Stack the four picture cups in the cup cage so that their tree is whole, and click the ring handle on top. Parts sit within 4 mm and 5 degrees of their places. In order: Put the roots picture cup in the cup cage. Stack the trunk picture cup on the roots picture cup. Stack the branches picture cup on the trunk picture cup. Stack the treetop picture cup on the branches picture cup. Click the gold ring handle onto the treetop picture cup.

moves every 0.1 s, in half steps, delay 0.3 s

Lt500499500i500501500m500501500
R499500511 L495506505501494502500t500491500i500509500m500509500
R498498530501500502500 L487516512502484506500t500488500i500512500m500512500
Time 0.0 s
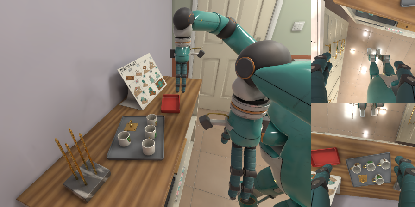C532 R525569403500600500482500402126t500425646i512574647m488574647e581526450 L541580310499600501518500598126t500575645i512426647m488426647e572537243

R497498549501500504500 L473534522499464513500t500489500i500511500m500511500
R499496561501500504500 L458552535497444520500t500491500i500511500m500511500
R499496569501500504500 L449560542496430524500t500493500i500511500m500511500
R501496577501500504500 L449562542493422527500t500494500i500511500m500511500e456476563
R507496581501500504500 L453558540487422529500t500494500i500511500m500511500e451468583
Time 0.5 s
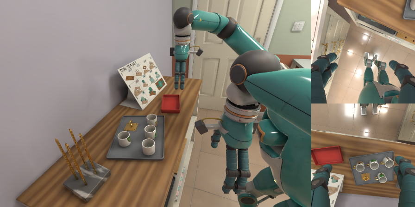C532 R525568413498600500482500402126t500425646i512574647m488574647e584527456 L535587315490600499491500600105t500562646i512440647m488440647e569536246

R512496584502500506500 L459554537483422528500t500494500i500510500m500510500
R514496585502500506500 L464550535480422524500t500493500i500504500m500504500
R516494585502500506500 L468544534479426523500t500492500i500504500m500504500
R519494582502500506500 L471540531476428519500t500499500i500501500m500501500e455502627
R524496576502500506500 L475538528473428514500t500489500i500512499m500512499e462512629
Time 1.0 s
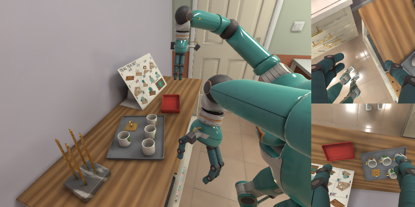C532 R527567435493600501482500402126t500425646i512574647m488574647e594530468 L522603325476593472426501567081t500552646i512455647m488455647e554530271

R525496572 L481534528469430509500t500499500i500501500m500501500
R523496566501500504500 L484532530469434507500t500496499
R522496554501500504500 L485532527472440504500
R521496544501500504500 L486526525477448500500
R515498529 L491520519483460499500
